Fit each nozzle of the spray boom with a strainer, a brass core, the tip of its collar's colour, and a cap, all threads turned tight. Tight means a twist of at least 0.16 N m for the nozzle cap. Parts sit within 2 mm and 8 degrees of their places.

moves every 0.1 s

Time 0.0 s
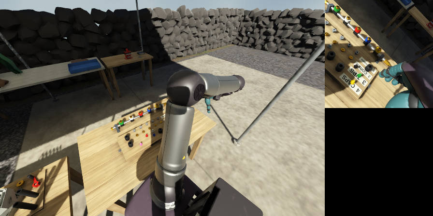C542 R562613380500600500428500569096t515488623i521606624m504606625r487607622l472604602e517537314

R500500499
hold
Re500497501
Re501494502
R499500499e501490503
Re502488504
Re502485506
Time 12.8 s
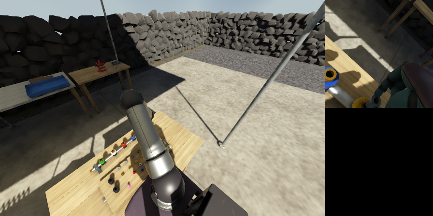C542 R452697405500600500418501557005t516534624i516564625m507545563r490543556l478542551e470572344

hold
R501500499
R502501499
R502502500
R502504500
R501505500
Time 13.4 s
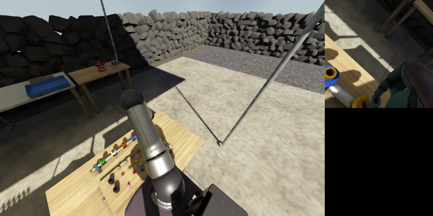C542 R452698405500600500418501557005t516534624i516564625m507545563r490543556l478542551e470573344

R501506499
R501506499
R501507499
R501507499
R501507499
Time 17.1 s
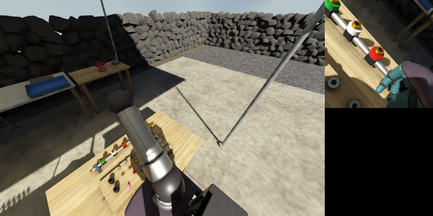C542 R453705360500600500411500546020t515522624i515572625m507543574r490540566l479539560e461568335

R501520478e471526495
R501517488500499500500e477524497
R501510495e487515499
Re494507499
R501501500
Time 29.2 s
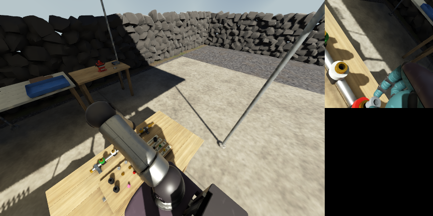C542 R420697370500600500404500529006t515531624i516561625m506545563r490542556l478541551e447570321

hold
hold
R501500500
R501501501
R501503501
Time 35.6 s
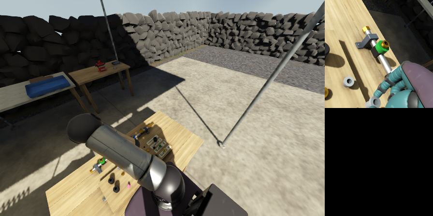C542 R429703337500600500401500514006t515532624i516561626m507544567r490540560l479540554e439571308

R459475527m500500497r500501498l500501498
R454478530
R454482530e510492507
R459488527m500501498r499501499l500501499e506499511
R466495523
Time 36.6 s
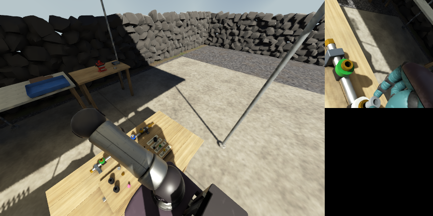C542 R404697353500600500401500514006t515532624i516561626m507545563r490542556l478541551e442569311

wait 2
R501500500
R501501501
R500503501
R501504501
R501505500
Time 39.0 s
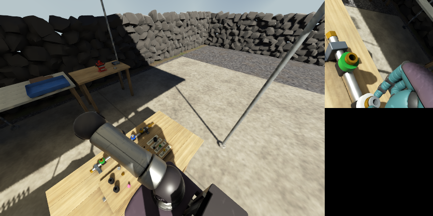C542 R403705354500600500401500514006t517531624i515561625m507545563r490543556l478541551e439575313

Rt500509497i502491497
Rt500503499i501497499
R501499499t501499500i500501500
Rt501497500i499503500
R502498499t500495500i499505500
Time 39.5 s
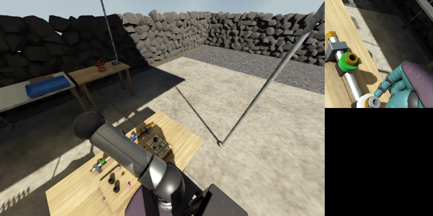C542 R403704353500600500401500514010t517529624i515563626m507545563r490543556l478541551e439575313

R502496500t499491500i499510500m500501503r500498503l500499503
R502493500t499494500i500508500m500500505r500498506
R504489496499499500500m500497506r500499505l501497504
R507486490499498500500t499499500m499498508r500499503l501499504
R514488479500496500500m499500505r500500502l500500503
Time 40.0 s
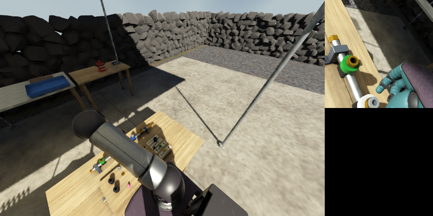C542 R405701351500600500401500513020t515522624i515572626m506543571r490541561l479539556e440572312

R520493469500495500500m500501504r500500502l500500503
R526499460500494500500r500500502
R530503456500494500500m500500502r500500502l500500502
R531507453500493500500r500500502
R531511454500493500500r500500502
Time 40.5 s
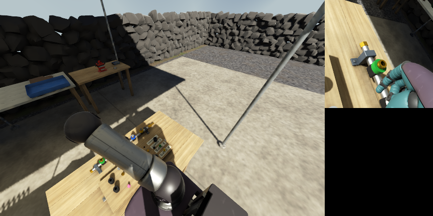C542 R415701334500600500400500504021t515522624i515572626m506544574r490541565l478539559e440568306

R526516461500494500500l501500501
R521520470500496500500
R513520482r500500501
R508517490
R504511496
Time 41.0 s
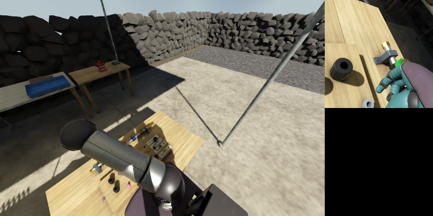C542 R422709324500600500400500499021t515522624i515572626m506544574r490540566l479539560e435574303

hold
hold
R501500500
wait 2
R501505500t500505500i500495500
R501510500e492514497
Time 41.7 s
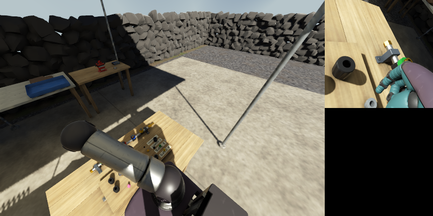C542 R422711324500600500400500499018t515524624i515570626m506544574r490540566l479539560e434576303

R501511500t500505500i500495500e489517493
R501508500t500504500i500494500e490514491
Rt500504500i500494500e494509493
Rt500504500i500494500
Rt500504500i500494500
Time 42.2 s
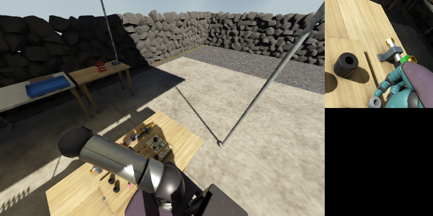C542 R422714324500600500400500499009t515529625i515563626m506544574r490540566l479539560e431581301

Rt500501499i500497499
Rt500505499i501494498m500500499r500500499l500500499
R501499500t501510497i502490496m500500497r500500497l500500497
R501493500t501511497
R501486500t501511497i501491497m500500497r500500497
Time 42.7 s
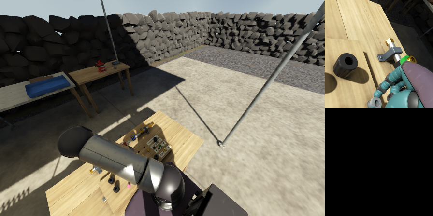C542 R422713324500600500400500499006t515530624i516560625m506544572r490540563l479539557e431581301

R499479501t500507499i500495499m500500497r500500497l501500497
R495475502t500505499i500496499m500500497
R485471506m500500497r500500497
R473470510m500500497r500501498l500501499
R460472515
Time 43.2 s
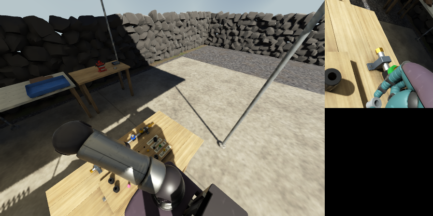C542 R415702326500600500400500499007t515530624i515561625m506544568r491541560l479540554e436570298

R451476518
R446479520
R445481520e507495509
R450488518
R458495515
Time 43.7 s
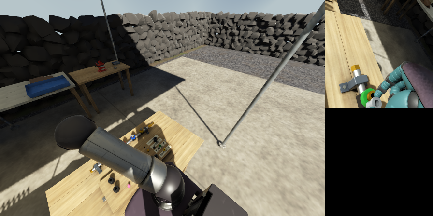C542 R393695334501600500400501499007t515530624i515561625m506544567r491541560l479540554e440566299

R473503510
R485508506
R494507502
R499504501
hold
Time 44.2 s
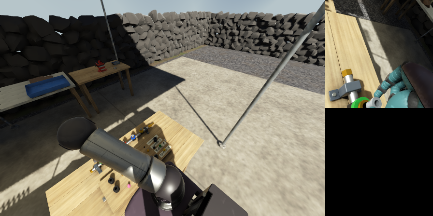C542 R387697336500600500400500499007t515530624i515561625m506544567r491541560l479540554e438569301

hold
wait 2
R501500499
R500502499
R500504499
R501505500
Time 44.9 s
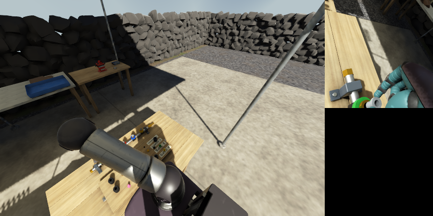C542 R387698336500600500400500499007t515530624i515561625m506544567r491541560l479540554e437570301

R501506500
R502507500
R501507500
R501507500
R501506500
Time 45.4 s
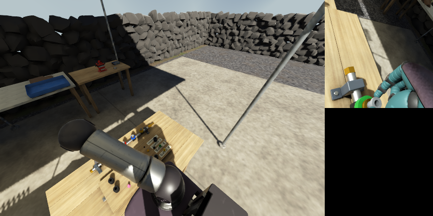C542 R387701336500600500400500499007t515530624i515561625m506544567r491541560l479540554e436573302

R502506500
R502506500
R502507500
R501507499
R501506499
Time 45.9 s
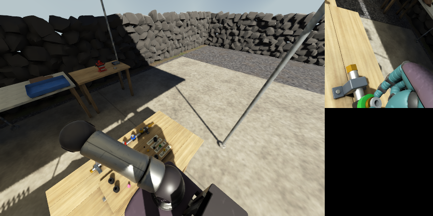C542 R387704336500600500400500499007t515530624i515561625m506544567r491541560l479540554e434575302

hold
hold
R501499500t501507498i501494498l500500499
Rm500500499r499501499
Ri501494499m500500498
Rr499501499l500501499
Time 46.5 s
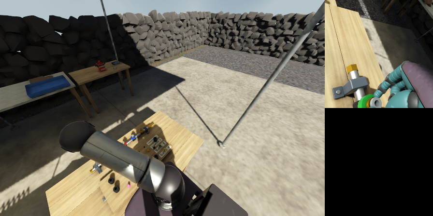C542 R387705336500600500400500499007t515530624i516560625m506544566r490542559l479540553e434576302

hold
hold
R502499500t500504499i500496499
Rt500501500i500499500
Rt500498500i500502500
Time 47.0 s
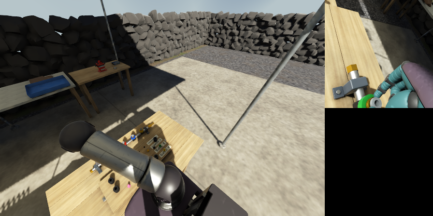C542 R387704336500600500400500499007t515530624i515561626m506544565r490542558l478541553e434575302

R501498500t500496500i500504500
R501496500t500492500i500510499m500500502r500499501l500499501
R501493500t500491500i499511499m500501504r500500503l500500502
R502488500t500495500i499507500m500500504r500501504l501498505
R502483500m500500506r500500504l501499504
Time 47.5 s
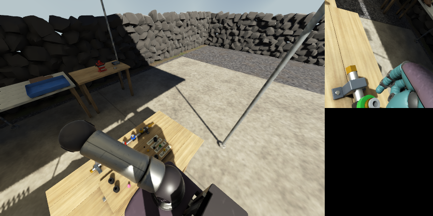C542 R387703336500600500400500499022t515521624i515572625m506545568r490542561l478541555e435574302

R502477500m500499505l500499502
R501472500m500500502r500500502l500500502
R501473500m500500502r500500502
R501478500
R501486500r500499501
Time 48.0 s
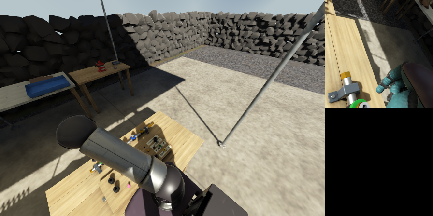C542 R387693336500600500400500499022t515521624i515572626m506544573r490542565l478540559e440566300

Rm500500501r500499501l501499501
hold
R502499500r500499501
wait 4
Rt500497501i500505501
Rt500487502i500515501
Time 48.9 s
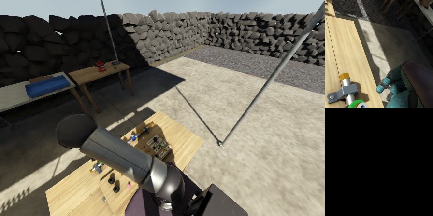C542 R387691336500600500400500499022t515521624i515573626m507543574r490540566l479539560e440565300

Rt500475501i500524500
Rt500472498i500527497
Rt500479497
hold
hold
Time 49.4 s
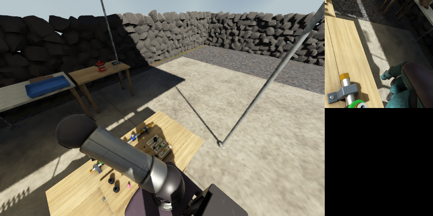C542 R387691336500600500400500499070t515489623i515605624m506544574r490540566l479539560e440565300

hold
hold
R505501498t500503501i500495501
R509502496500499500500t500515501i500483497
R515504494t500515501i500483497
R519506492i500486490
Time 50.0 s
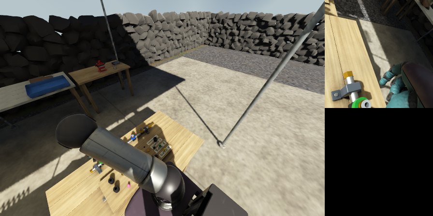C542 R390692334500600500400500498048t515502625i515588622m506544574r490540566l479539560e441565300

R523508491t500507495i501487485
R526509489t501510488i502489487
R527509489500499500500t501511483i502490493
R527509489t501510486i501498498
R527509489t501510492i501496500
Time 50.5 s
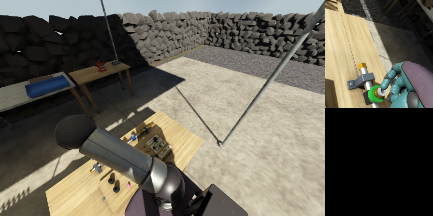C542 R400696330500600500400500497027t516517608i517574608m506544574r490540566l479539560e440565299

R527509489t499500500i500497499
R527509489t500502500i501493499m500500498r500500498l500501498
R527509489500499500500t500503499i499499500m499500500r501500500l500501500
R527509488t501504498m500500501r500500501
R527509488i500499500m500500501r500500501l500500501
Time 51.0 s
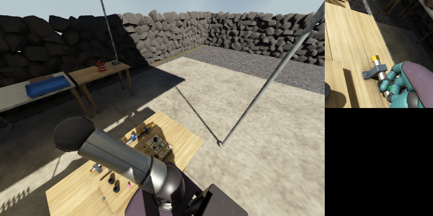C542 R411700325500600500400500497020t517522606i517570607m506544574r490540566l479539560e439566299

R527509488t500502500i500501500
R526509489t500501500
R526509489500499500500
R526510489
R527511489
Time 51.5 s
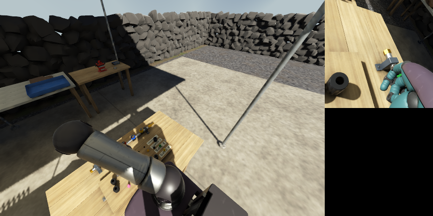C542 R422705320500600500400500496019t517523606i517571607m506544574r490540566l478539560e436570298

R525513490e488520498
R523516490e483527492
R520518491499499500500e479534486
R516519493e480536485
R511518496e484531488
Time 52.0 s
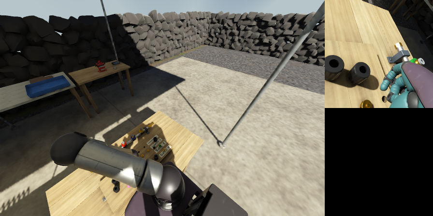C542 R430712316501600499400500495019t517523606i517571607m506544574r490540566l478539560e429581295

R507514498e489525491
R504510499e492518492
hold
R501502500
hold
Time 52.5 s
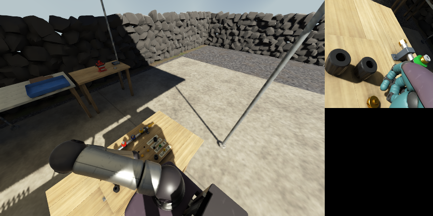C542 R431715316500600499400500495019t517523606i517571607m506544574r490540566l478539560e426588292

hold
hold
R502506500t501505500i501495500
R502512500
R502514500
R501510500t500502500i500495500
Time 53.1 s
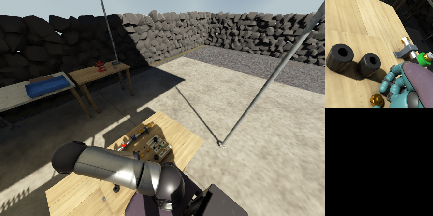C542 R431719316501600499400501495012t518528606i518566607m506544574r490540566l478539560e425591293

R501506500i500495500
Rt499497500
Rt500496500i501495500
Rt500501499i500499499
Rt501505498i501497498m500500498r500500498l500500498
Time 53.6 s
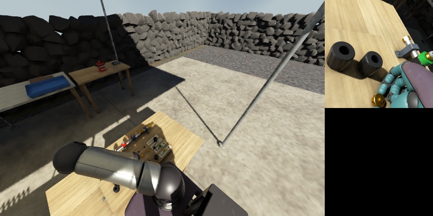C542 R431720316501600499400500495010t517527606i518561607m506544574r490540566l478539560e425593293

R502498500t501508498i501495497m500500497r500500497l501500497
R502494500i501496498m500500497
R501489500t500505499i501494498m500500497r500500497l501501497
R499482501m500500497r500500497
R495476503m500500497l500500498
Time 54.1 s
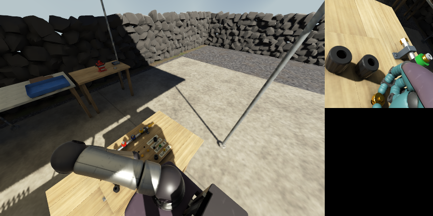C542 R431716316501600499400500495007t518531606i518562608m506544569r490540561l479540555e425590292

R484472508i501493497m500500497r500500497l500500498
R472471514
R459474520t500503498i501494497m500500497r500501497l500501498
R451478524t499500499i500496498m500500497l500501498
R447482526m500501498
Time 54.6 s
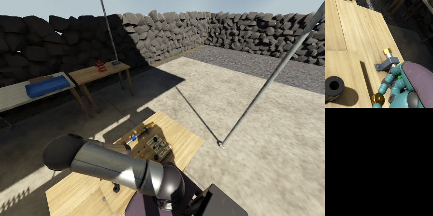C542 R416706323501600499400501495007t518530606i518562608m506544565r490541558l478541552e430577290

R445483527m500501500r499501500
R445484527l500500501
R445485526
R451491524501500501500
R460498520
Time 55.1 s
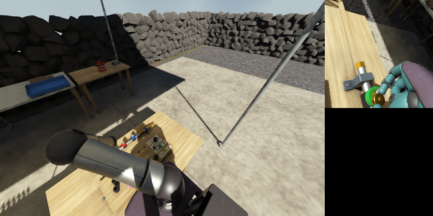C542 R393701334501600500400501495008t517530606i518562608m506545565r490542558l478541553e432575293

R474506513
R486509507
R495508503
hold
hold
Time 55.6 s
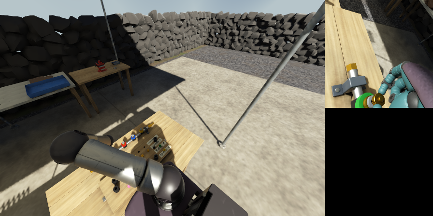C542 R387703337500600500400500495008t517530606i518562608m506545565r490542558l478541553e430579295

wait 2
R501500499
R501501499
R500503499
R501505500
R501506500
